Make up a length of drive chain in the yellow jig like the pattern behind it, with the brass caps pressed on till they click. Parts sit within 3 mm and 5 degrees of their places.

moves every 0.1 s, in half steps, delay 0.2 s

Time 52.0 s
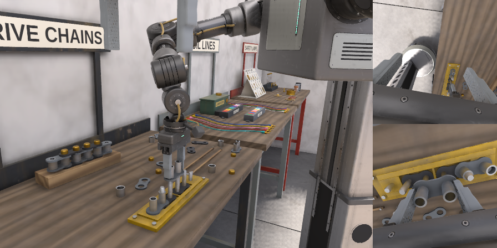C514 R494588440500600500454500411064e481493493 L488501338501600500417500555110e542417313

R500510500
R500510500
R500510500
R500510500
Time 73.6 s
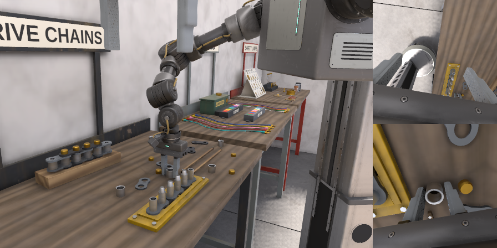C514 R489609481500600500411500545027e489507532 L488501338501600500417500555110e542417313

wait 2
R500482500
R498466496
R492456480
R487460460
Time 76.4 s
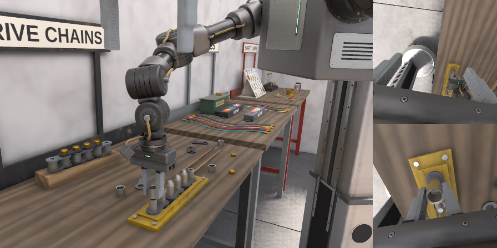C514 R481593416500600500411500546027e491499469 L488501338501600500417500555110e542417313

R502510500
R502510500
R502510500
R500510500
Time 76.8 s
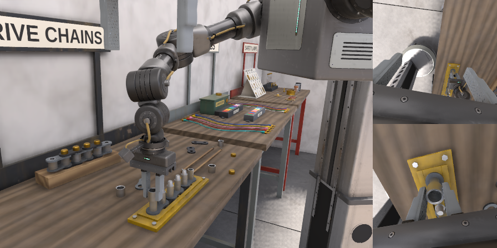C514 R481596416500600500411500546027e492500469 L488501338501600500417500555110e542417313

R500510502
R500510502
R500510500
R500510500
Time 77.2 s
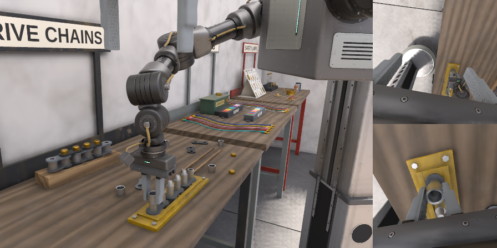C514 R481598416500600500411500546027e493502468 L488501338501600500417500555110e542417313

R500510500
R500510500
R500510500
R500510500
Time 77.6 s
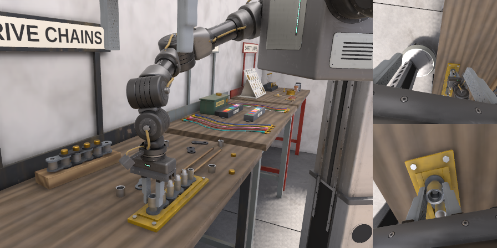C514 R481600416500600500411500546027e494503467 L488501338501600500417500555110e542417313

R500510502
R502510500
R500508500
R500504500
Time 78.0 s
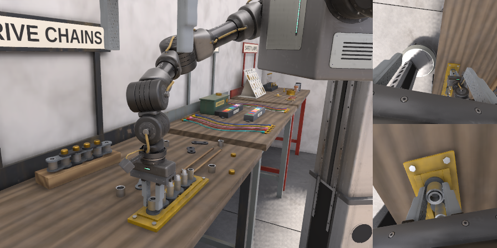C514 R481602416500600500411500546027e495504467 L488501338501600500417500555110e542417313

hold
hold
R500500500500500500512
hold
hold
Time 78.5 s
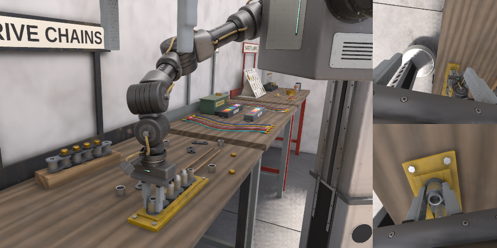C514 R481603416500600500411500546027e495505467 L488501338501600500417500555110e542417313

hold
hold
hold
R500482500
R500464502
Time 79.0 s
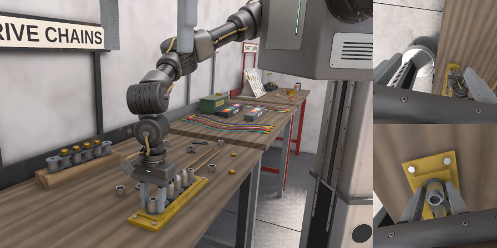C514 R481603416500600500411500546039e495505467 L488501338501600500417500555110e542417313

R494450506
R488448514500500500503
R470462534
R451484553
